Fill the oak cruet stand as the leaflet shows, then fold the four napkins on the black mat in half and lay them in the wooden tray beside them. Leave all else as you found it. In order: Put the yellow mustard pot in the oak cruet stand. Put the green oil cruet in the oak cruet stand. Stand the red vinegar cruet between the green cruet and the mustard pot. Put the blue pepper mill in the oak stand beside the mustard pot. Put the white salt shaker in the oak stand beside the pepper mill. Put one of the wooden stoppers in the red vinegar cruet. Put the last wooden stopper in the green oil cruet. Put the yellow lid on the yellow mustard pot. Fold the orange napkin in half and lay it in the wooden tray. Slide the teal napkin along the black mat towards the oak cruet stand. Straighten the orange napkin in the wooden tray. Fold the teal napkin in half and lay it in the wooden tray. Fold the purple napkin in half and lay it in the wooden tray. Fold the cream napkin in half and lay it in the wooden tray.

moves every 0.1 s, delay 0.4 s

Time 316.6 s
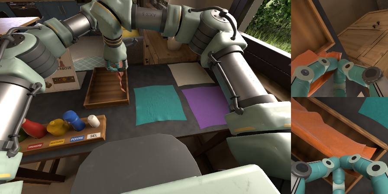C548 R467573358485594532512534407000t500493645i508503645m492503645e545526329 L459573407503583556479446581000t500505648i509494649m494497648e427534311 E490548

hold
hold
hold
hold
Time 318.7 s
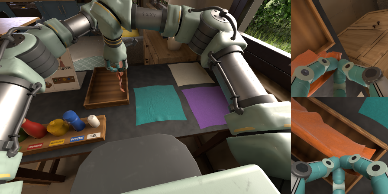C548 R467573358485594532512534407000t500493645i508503645m492503645e545526329 L459573407503583556479446581000t500505648i509494649m494497648e427534311 E490548

hold
hold
hold
hold
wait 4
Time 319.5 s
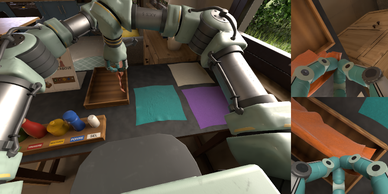C548 R467573358485594532512534407000t500493645i508503645m492503645e545526329 L459573407503583556479446581000t500505648i509494649m494497648e427534311 E490548

hold
hold
hold
hold
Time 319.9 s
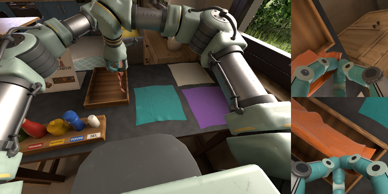C548 R467573358485594532512534407000t500493645i508503645m492503645e545526329 L459573407503583556479446581000t500505648i509494649m494497648e427534311 E490548

hold
hold
hold
hold
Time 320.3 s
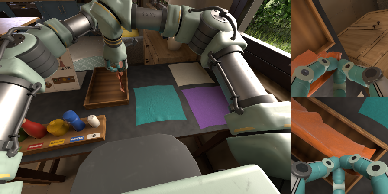C548 R467573358485594532512534407000t500493645i508503645m492503645e545526329 L459573407503583556479446581000t500505648i509494649m494497648e427534311 E490548

hold
hold
hold
hold
